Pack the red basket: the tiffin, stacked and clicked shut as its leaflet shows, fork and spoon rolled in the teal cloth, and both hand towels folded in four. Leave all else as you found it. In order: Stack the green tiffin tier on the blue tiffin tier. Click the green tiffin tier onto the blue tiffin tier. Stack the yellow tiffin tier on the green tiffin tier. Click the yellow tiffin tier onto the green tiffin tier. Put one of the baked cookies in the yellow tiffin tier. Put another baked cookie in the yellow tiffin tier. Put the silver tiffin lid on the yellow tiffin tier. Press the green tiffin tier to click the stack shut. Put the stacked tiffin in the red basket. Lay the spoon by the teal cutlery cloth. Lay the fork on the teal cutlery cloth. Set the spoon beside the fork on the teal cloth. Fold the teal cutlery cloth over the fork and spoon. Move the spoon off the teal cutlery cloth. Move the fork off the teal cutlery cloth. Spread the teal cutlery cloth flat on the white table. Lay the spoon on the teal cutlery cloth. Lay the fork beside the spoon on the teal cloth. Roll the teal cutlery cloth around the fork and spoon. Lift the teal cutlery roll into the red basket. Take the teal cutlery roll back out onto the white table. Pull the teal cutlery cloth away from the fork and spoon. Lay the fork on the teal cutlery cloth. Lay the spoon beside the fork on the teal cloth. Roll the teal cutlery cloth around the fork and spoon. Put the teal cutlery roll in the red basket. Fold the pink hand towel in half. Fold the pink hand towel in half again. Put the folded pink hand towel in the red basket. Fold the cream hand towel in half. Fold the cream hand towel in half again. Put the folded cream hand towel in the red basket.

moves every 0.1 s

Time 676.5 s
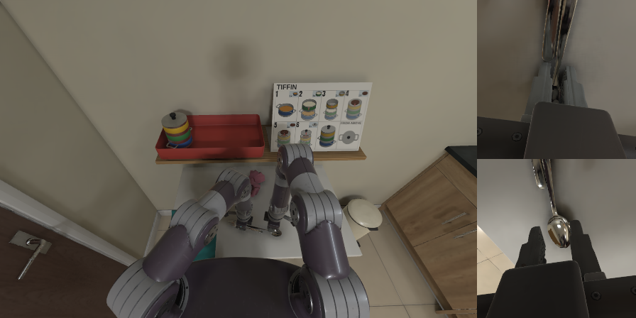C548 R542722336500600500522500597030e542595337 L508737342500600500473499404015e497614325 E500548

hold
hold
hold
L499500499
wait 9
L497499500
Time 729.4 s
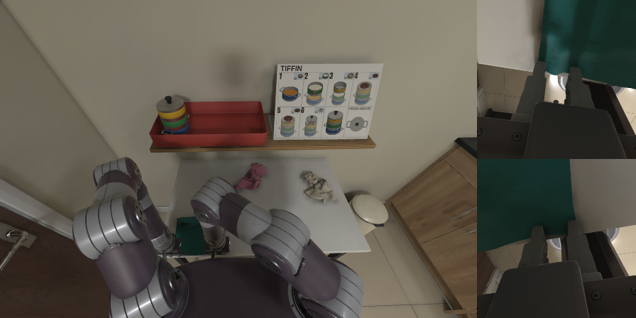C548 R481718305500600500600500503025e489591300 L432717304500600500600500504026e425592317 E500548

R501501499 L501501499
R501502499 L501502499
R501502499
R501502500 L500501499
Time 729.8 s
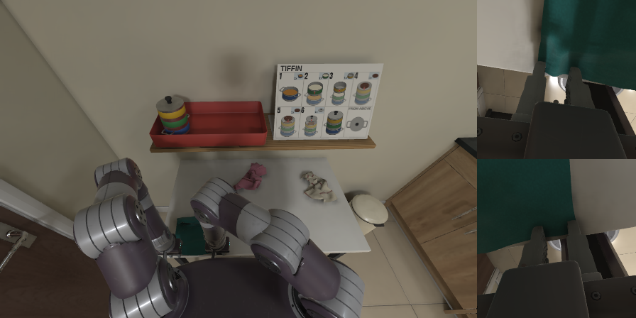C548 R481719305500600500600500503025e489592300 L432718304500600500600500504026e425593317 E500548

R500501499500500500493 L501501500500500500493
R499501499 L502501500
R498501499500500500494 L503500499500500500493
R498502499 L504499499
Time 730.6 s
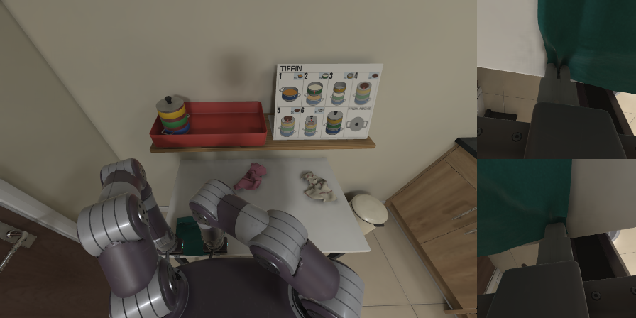C548 R478719305500600500600500503000e488593300 L434719304500600499600500504002e427594318 E500548

hold
hold
L501501500
hold
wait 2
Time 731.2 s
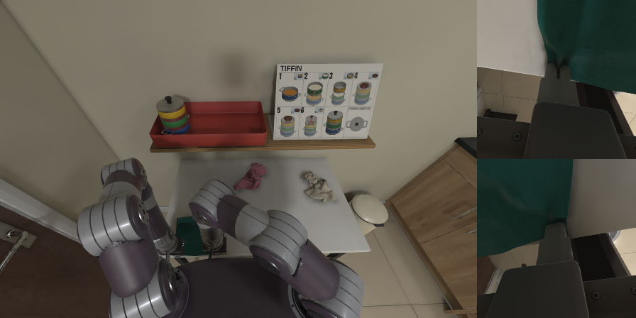C548 R478719305500600500600500503000e487593300 L434719304500600500600500504002e427594318 E500548

hold
hold
hold
hold
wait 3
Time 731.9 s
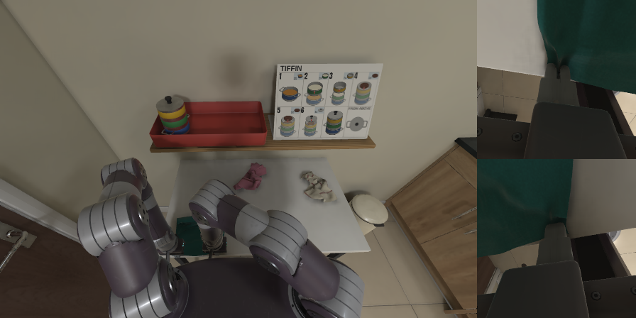C548 R478719305500600500600500503000e487593300 L434719304500600500600500504002e427594318 E500548

hold
hold
hold
hold
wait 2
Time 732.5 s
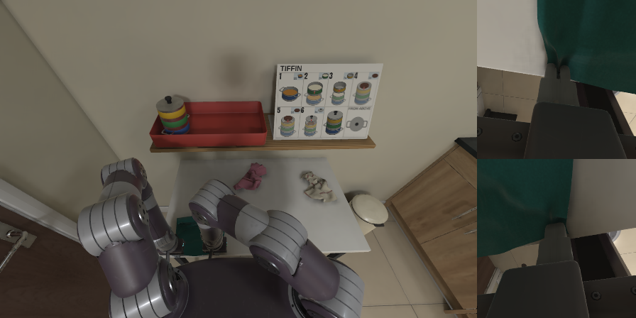C548 R478719305500600500600500503000e487593300 L434719304500600500600500504002e427594318 E500548

hold
hold
hold
hold
hold
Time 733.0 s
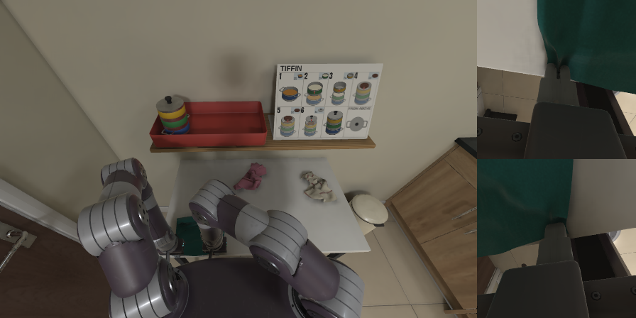C548 R478719305500600500600500503000e487593300 L434719304500600500600500504002e427594318 E500548

hold
hold
hold
hold
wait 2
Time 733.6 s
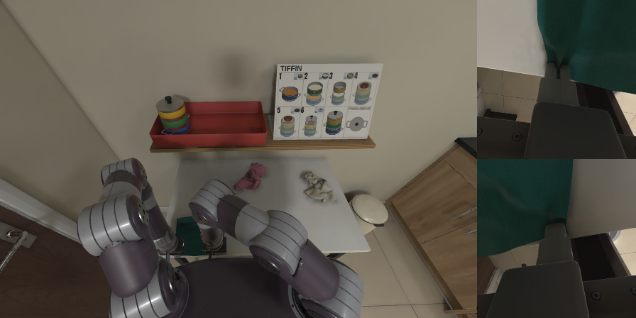C548 R478719305500600500600500503000e487593300 L434719304500600500600500504002e427594318 E500548

R501498500
R501496500500500500510
R501493500500500501508
R502491501500500501515
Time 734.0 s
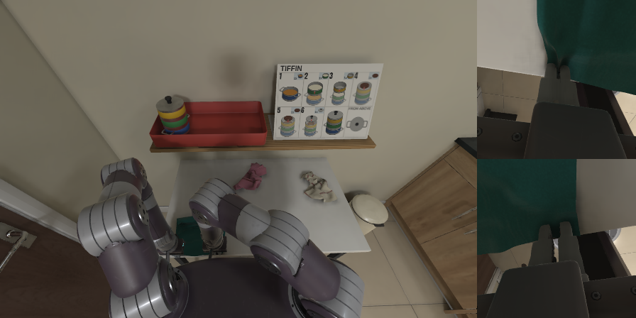C548 R478717305500600500600500503010e488592300 L434719304500600499600500504002e427594318 E500548

R504489502
R505490502500500500524
R505492502
R504495502
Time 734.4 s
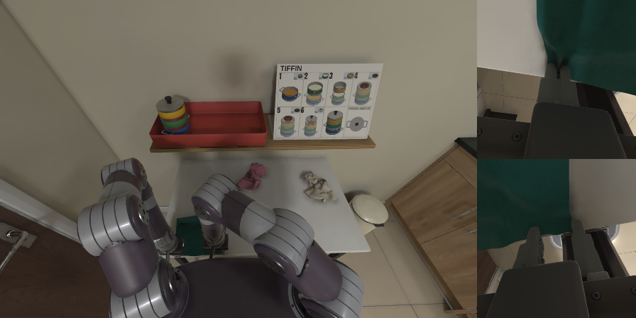C548 R479714306499600500600501503034e490588300 L434719304500600500600500504002e427594318 E500548

R503497501
hold
hold
hold
hold
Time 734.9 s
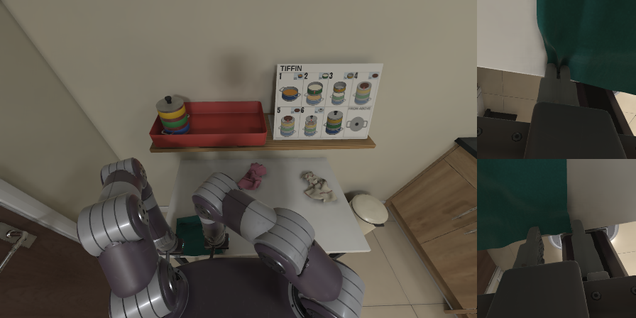C548 R480713307499600500600501503034e490587301 L434719304500600500600500504002e427594318 E500548

hold
hold
hold
hold
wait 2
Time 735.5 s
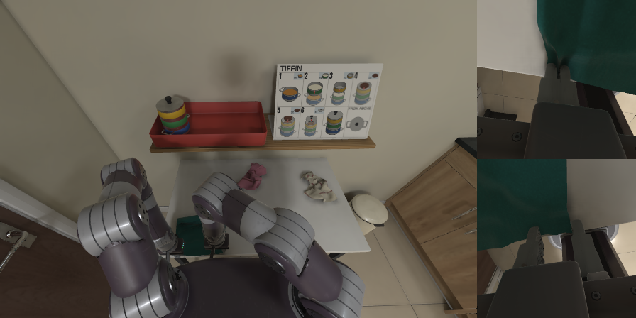C548 R480713307499600500600501503034e490587301 L434719304500600500600500504002e427594318 E500548

R500502499
R499504498500500500497
R498507497
R497509496500499500500
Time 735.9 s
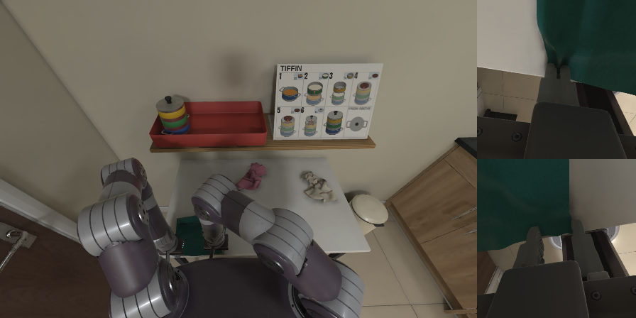C548 R479715306500600500600500503034e489589300 L434719304500600500600500504002e427594318 E500548

R497508496
R497505497
R499503498
hold
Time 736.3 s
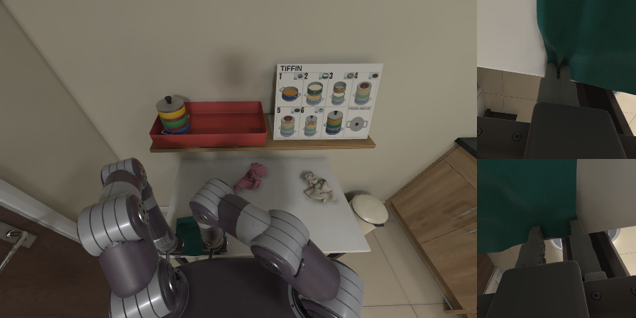C548 R478718305500600500600500504031e488592300 L434719304500600500600500504002e427594318 E500548

hold
hold
hold
hold
hold
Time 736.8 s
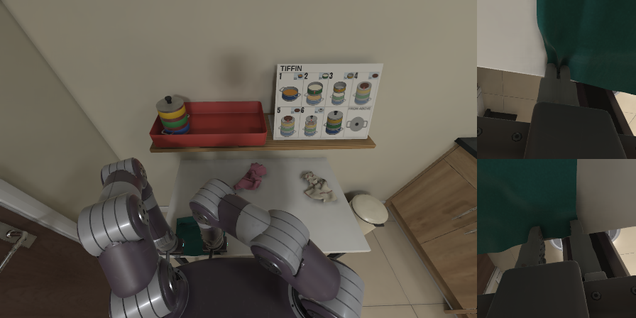C548 R478718305500600500600500504031e488592299 L434719304500600500600500504002e427594318 E500548

hold
hold
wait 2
R501500500
R501501500
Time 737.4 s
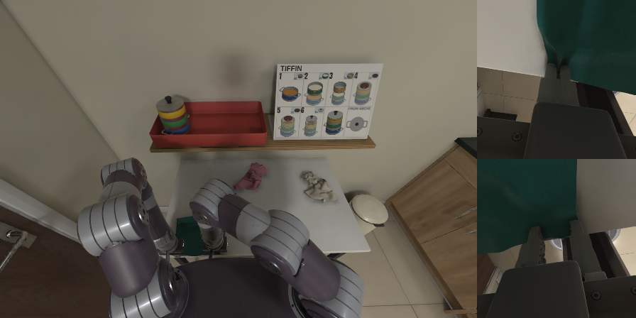C548 R478718305500600500600500504031e488592300 L434719304500600500600500504002e427594318 E500548

R501502500
R500502499
R500502499
R501502499500500499493
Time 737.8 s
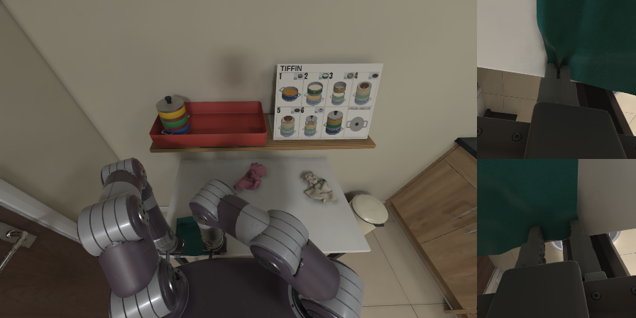C548 R478719305500600500600500504031e488593300 L434719304500600500600500504002e427594318 E500548

R500501499
R499501499500500500494
R497502500
R497502500500500500494
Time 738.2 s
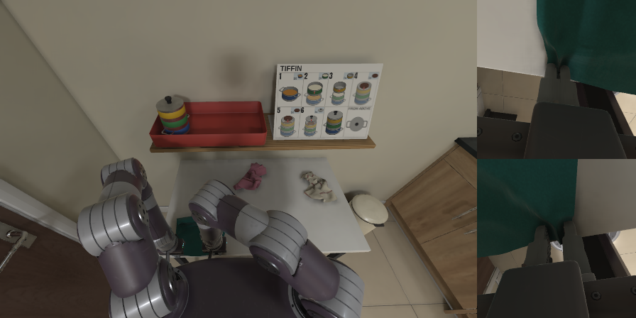C548 R477719305500600500600500504018e487593300 L434719304500600500600500504002e427594318 E500548

R497501500
R497501499500500500494
R496501499500500500494
R496501499500500500495
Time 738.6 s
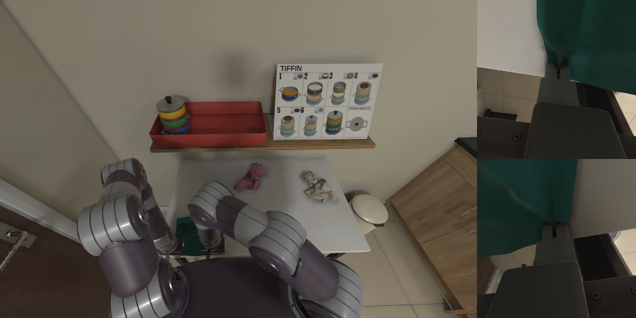C548 R476719305500600500600500504002e487593299 L434719304500600500600500504002e427594318 E500548

R497502500
hold
R500501500
hold
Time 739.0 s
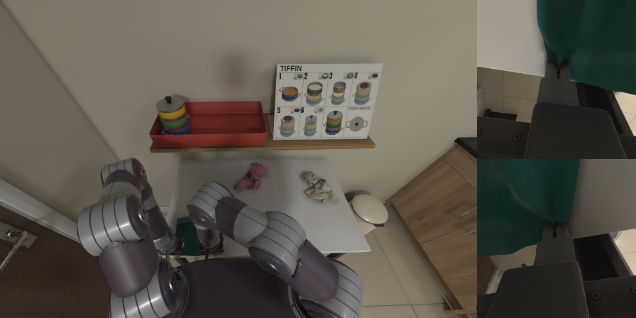C548 R475719305500600500600500504002e486593299 L434719304500600500600500504002e427594318 E500548

hold
hold
hold
hold
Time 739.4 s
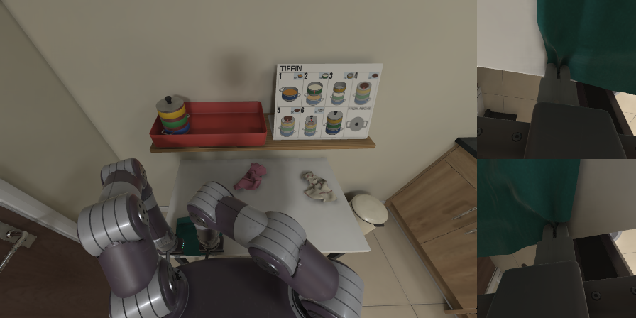C548 R475719305500600500600500504002e486593299 L434719304500600500600500504002e427594318 E500548

hold
hold
hold
hold
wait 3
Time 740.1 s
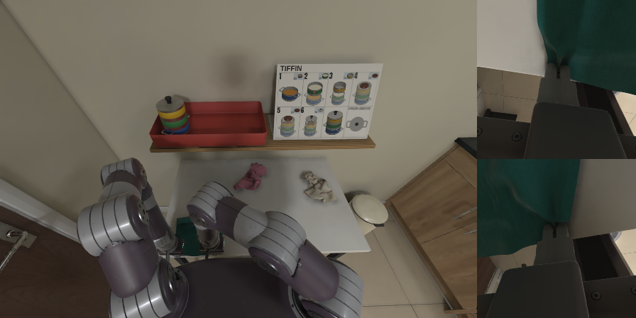C548 R475719305500600500600500504002e486594299 L434719304500600500600500504002e427594318 E500548

hold
hold
hold
hold
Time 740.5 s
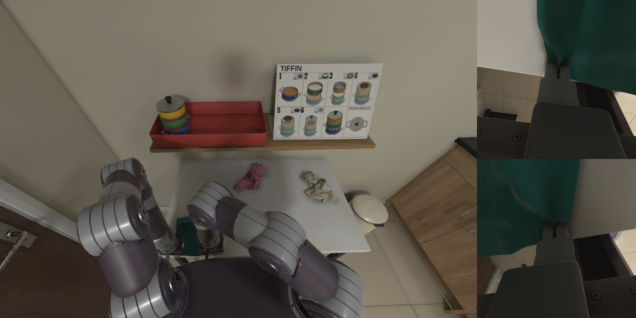C548 R475719305500600500600500504002e486594299 L434719304500600500600500504002e427594318 E500548

hold
R501497500 L500498500
R501493501 L500493501
R500486504501500501500 L500488503
R500482506 L501484505501500500500
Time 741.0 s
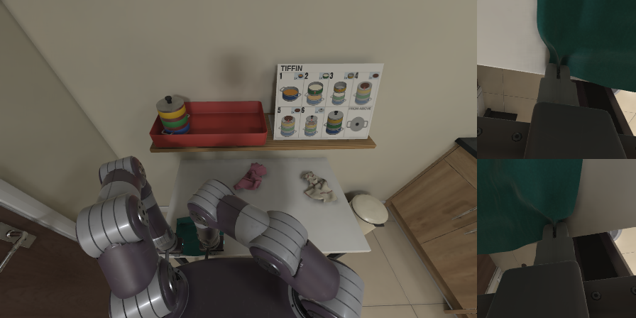C548 R475717306500600500600500504002e488591299 L434717304500600499600500504002e428591317 E500548

R501481507 L501482507
R501482509 L500482509
R500482511 L500483510
R500484512500499500500 L500484512
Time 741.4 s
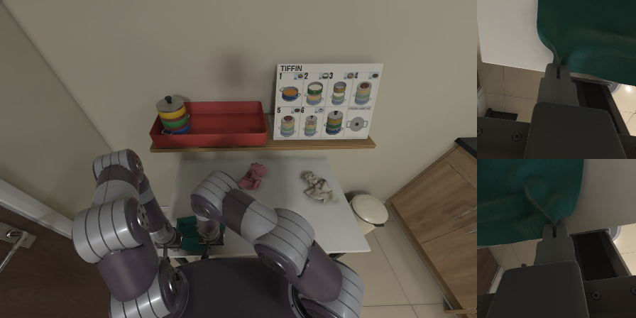C548 R475710309499600500600501504002e491584300 L434710307500600500600500504002e430583316 E500548

R500485513500499499500 L500485511499499500500
R501486514 L500485512
R500486515499499499500 L500486513499499500500
R500487516499499499500 L500487515
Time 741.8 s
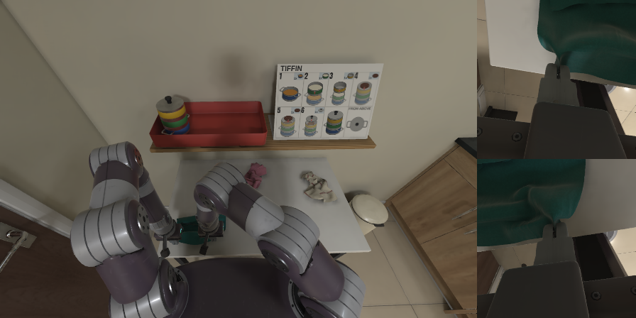C548 R474703316500600500600500505002e494580302 L434703313500600499600500505002e433576316 E500548

R500489517499500498500 L500489516498500499500
R500491517 L500491516498500499500
R500495517499499499500 L499495516498499500500
R500497518499499499500 L499497516498499500500
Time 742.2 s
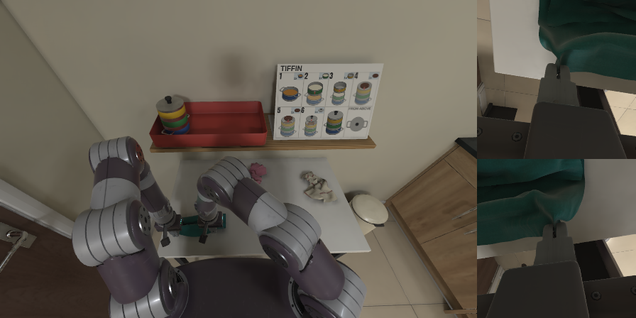C548 R474699323502600498600498506002e496579306 L433699320501600496600499506002e435573316 E500548

R500498519498499498500 L500499516498499500500
R500499519498499498500 L500499517498499500500
R500499519499499498500 L500499517498499499500
R500500519499499498500 L500499517498500499500
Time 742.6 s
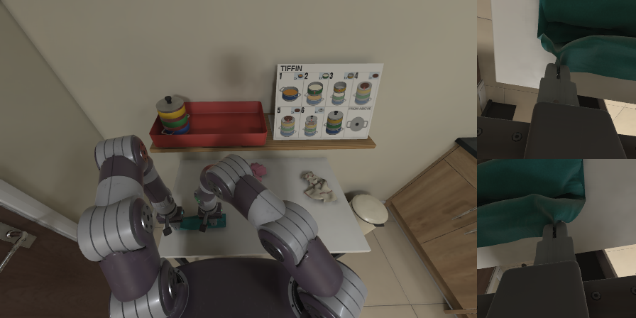C548 R473699331505600495600495507002e497582310 L433699328502600493600498507002e436574318 E500548

R500501519 L500501516498499500500
R500502518499500499500 L499503516498499500500
R500505517499499499500 L500505516
R500507518499499499500 L500506516499500500500
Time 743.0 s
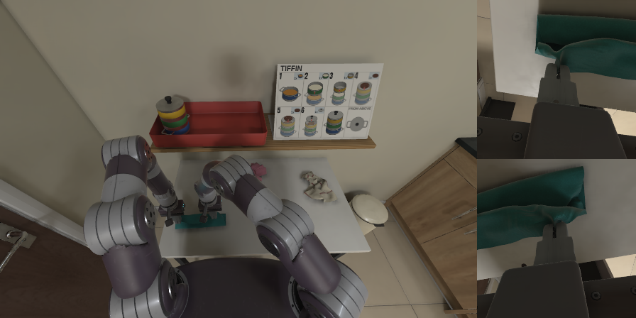C548 R473700340507600493599494508002e498587314 L432700335503599490600498508002e436577321 E500548

R500508518499499499500 L500508516499499500500
R500508517 L500508516499499500500
R500509516499500500500 L500508515
R500509516499499500500 L500509514499499500500
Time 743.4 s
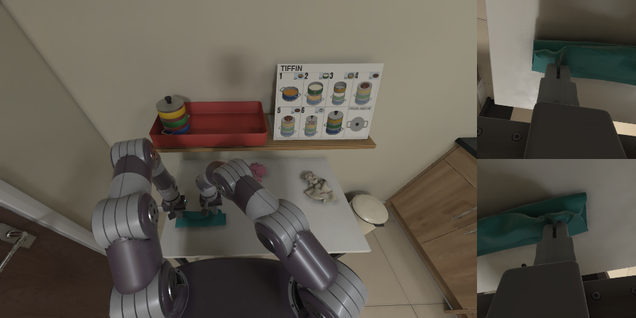C548 R472704347508599491599493509002e499595318 L432704342503599488600498509002e437583325 E500548

R500510516 L500510514
R500510515500499500500 L500510514
R500509512 L500508511
R500506508500500500500 L500506507500500500500
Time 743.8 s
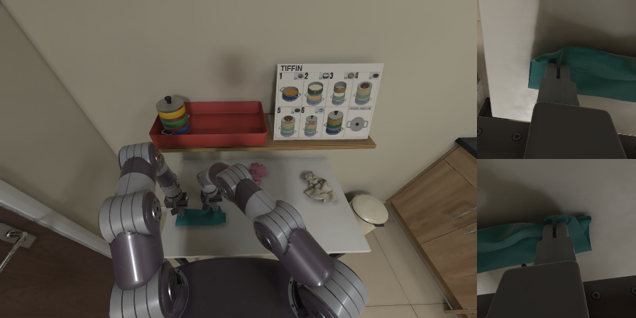C548 R472708353508599490599493511002e500604320 L432708347504599487600498510002e437588328 E500548

R501502504 L501503503
hold
R501499499
hold
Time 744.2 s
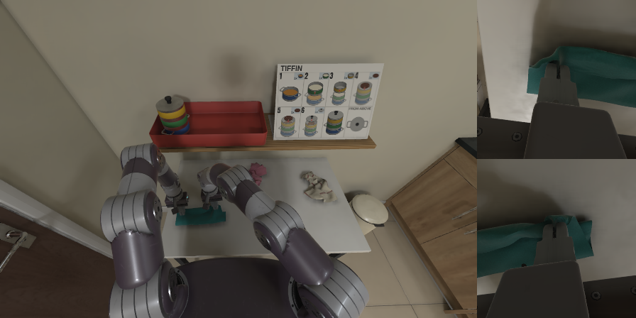C548 R472709355508599490599493510002e500605321 L432710348504599487600497509002e437590328 E500548

hold
hold
R501499500 L500499501
R501500501 L500499502500499501500
R501500503 L500499504
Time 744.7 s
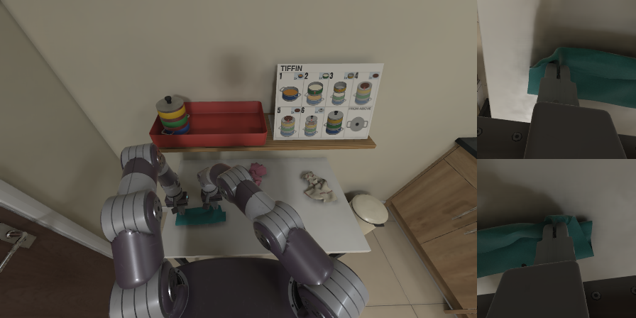C548 R472709355508599490599493510002e500606321 L431710349504599487600498510002e437590328 E500548

R501500504 L501500505
R500500505 L501500505
R500500504501499501500 L500500505
R501500503 L500499505500499500500
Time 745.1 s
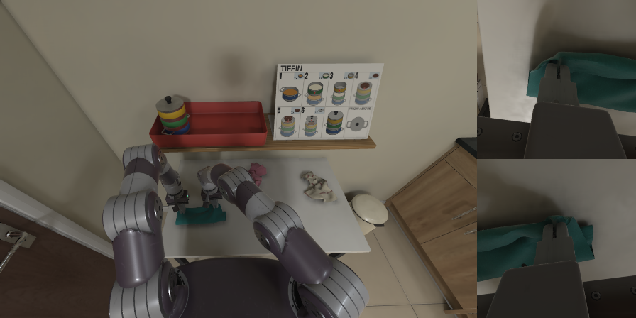C548 R471710357508599490599493511002e500608322 L431710351503599487599498510002e437591329 E500548

R501500501 L500499503
hold
hold
R501499499
L501499499
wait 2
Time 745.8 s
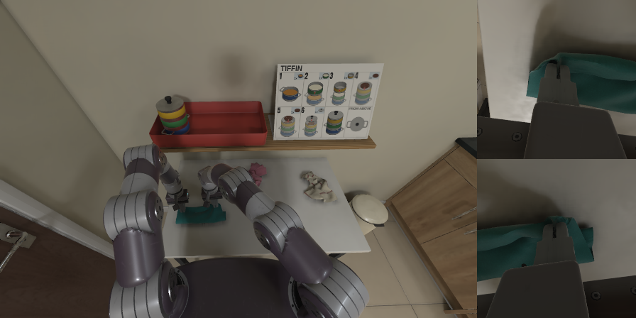C548 R471710358508599490599493511002e501608322 L431710352503599486599498511002e437592329 E500548

hold
R502499499
hold
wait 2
R501499498500500500512 L501499499500500500512
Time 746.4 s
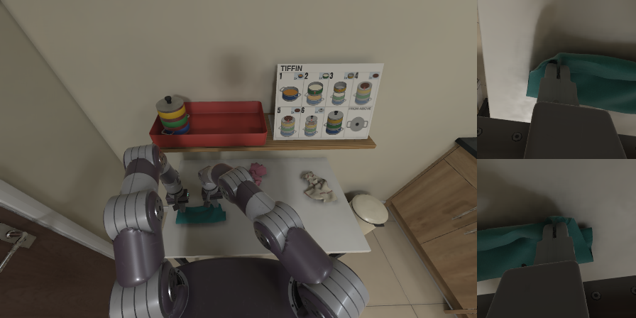C548 R472710358508599490599493511002e501608322 L431710352503599486599498511002e437592329 E500548

hold
R501499499
hold
R501499499500500500510 L501498500500500501510
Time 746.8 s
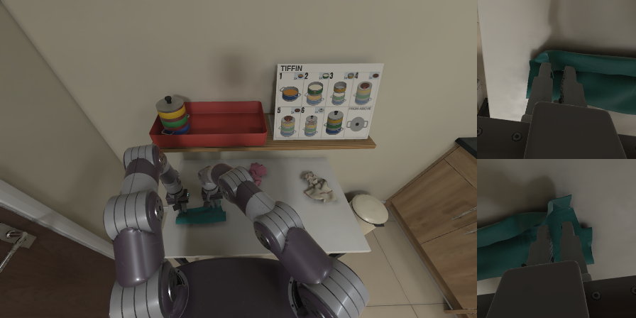C548 R472710358508599490599493511014e501608322 L431710352504599486599498511014e437592329 E500548

R501498499 L501497500
R501497499 L501497499500500500500
hold
L500499499
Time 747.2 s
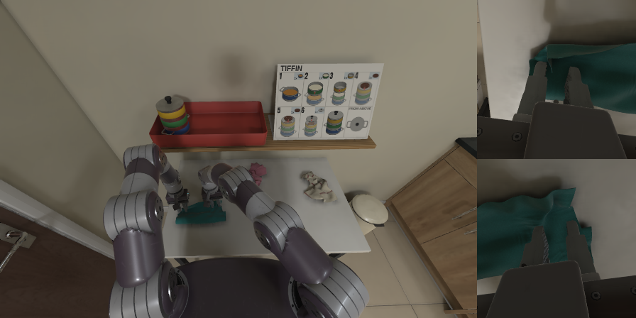C548 R472709358508599490599493511024e501608322 L431709353503599486599498511024e437591329 E500548

hold
hold
hold
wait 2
R501495499 L501494499501500500500
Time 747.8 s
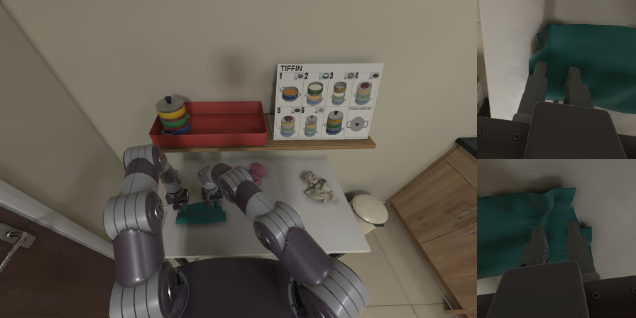C548 R472709358508599490599493511024e501608322 L431709353503599486599498511024e437591329 E500548

R501490499501501501503 L502489499502500500503
R500486500502501502500 L502485499502501501500
R500484499503500503505 L502482498503501501505
R500484495503500502500 L503483495503500501500
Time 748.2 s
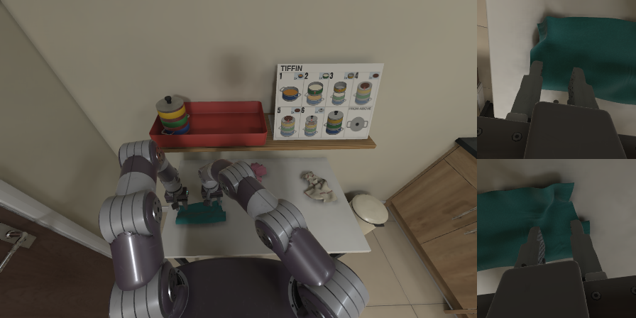C548 R472704358505600493599496510032e501602321 L432703352502599490599499510032e438586327 E500548

R500485491502500502505 L503485491504500501505
R499487485502500502500 L504487486504500501500
R499489481502500502505 L504489482504500501505
R499492479502500501500 L505493481503500500500
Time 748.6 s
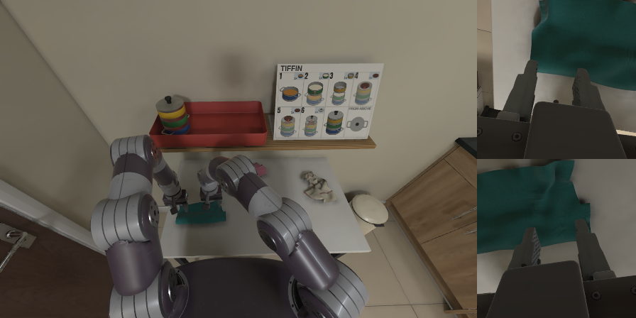C548 R471699352502600496599498510042e501592318 L433699346501600496599500510042e439578323 E500548

R499496479502500501504 L504496481502500500504
R499499480 L504499481502500501500
R500501481501500501504 L504500482502500501504
R500502481501500501500 L504502481
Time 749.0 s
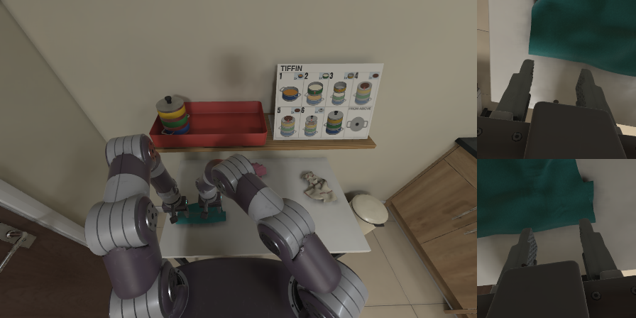C548 R471699344501600499600499510050e499587314 L434699339500600499599500510050e440575321 E500548

R500504480501500501500 L504503482501500500500
R499504483501500501500 L503504485
R500504488 L502504488501500500500
R501502494500500501500 L502502493
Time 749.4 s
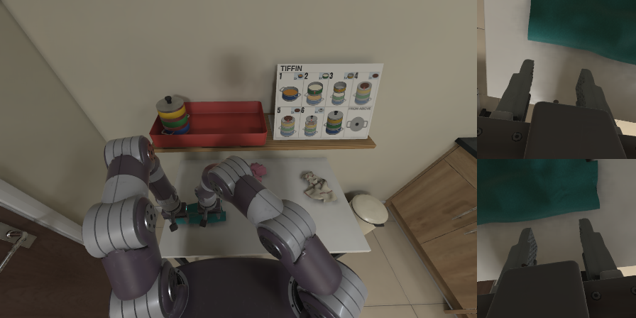C548 R470701338500600500600500510050e498586312 L435701334500600500599500510050e439576320 E500548

R501501497500500501503 L502500497500500500503
R501499499
R501499499
hold
hold
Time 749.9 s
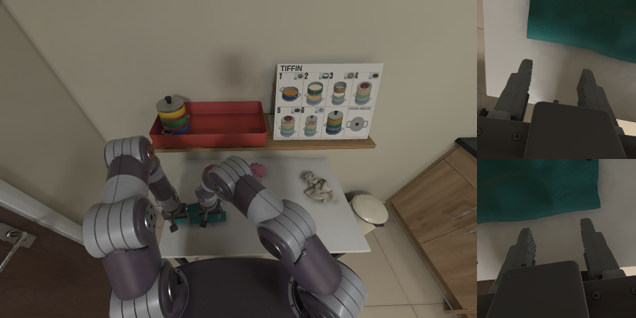C548 R470702338499600500600501510053e498586312 L435701333500600500599500510053e439576320 E500548

R506499501500504500500 L497499501500496500500
R511500502500508500503 L493500503501492501503
R516500504500512500500 L490500504501488501500
R519500506500516500503 L488500505500484500503
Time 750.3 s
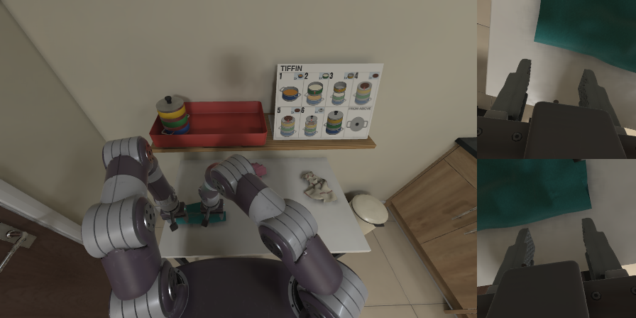C548 R474702339500600500600500500056e500585313 L433701334500600500598500520056e437576320 E500548

R518500506500518500500 L488500506500482500500
R516500505500518499500 L490500505500482500500
R511500504500517499500 L493500504500482501500
R508501504500518500504 L495500504500482501504
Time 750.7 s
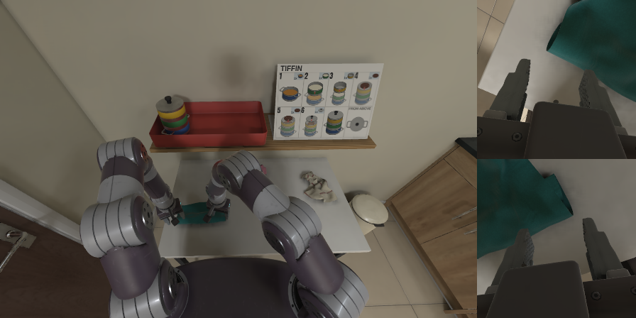C548 R480702341500600500597500477057e503584315 L428702337500600500591500542058e434577320 E500548

R506501504500518500500 L496500505501482500500
R505501504500518500500 L496500505501482500500
R504501503501518500500 L497501504500482500500
R504501503501518500503 L497501504500482500503
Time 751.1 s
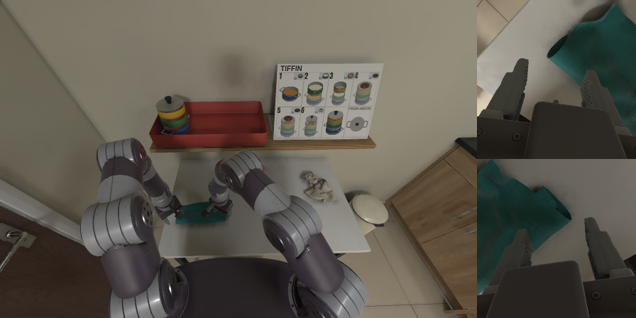C548 R482703343500600499588500452061e504585317 L426702339500600500576500565062e433579320 E500548

R504501503500518500500 L498501503500482500500
R503501503500518500500 L499501503500482501500
R502501502500518500500 L500501503500482501500
R502501501500518500503 L500501502500483500503
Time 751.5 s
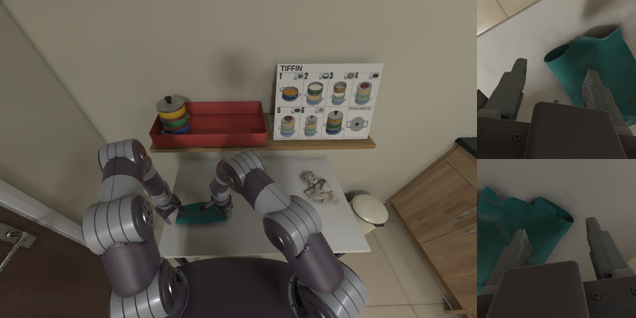C548 R483704345500600500570499429064e505586318 L425703341500600500554500584065e433580321 E500548

R501502501500518500500 L500501502501483500500
R501502500501518500500 L500501501501483500500
R501502500501518500500 L501501501500483500500
R501501500500517500503 L501501501500483500503
